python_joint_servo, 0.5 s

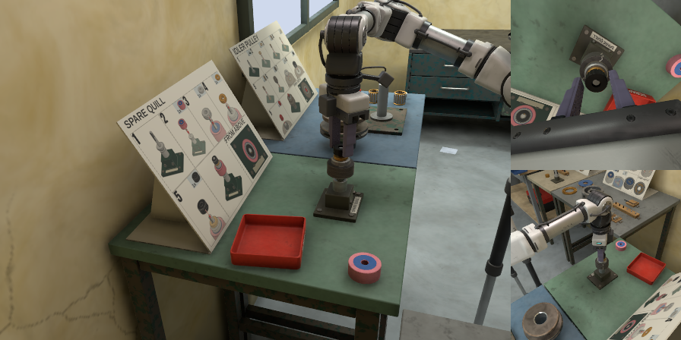R joints 37 110 -80 105 111 -94 46, 683 148 147, 0 0 -100, -40 92 0, 39. Torso joints 586. Camera 820 976 545, 4 -88 -47, -100 -2 -6
arm.servo_j([0.652, 1.913, -1.401, 1.831, 1.944, -1.639, 0.812])
arm.gripper.move(0.039)
torso.move(0.586)

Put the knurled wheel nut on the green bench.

arm.servo_j([0.652, 1.922, -1.411, 1.831, 1.951, -1.629, 1.934])
torso.move(0.588)
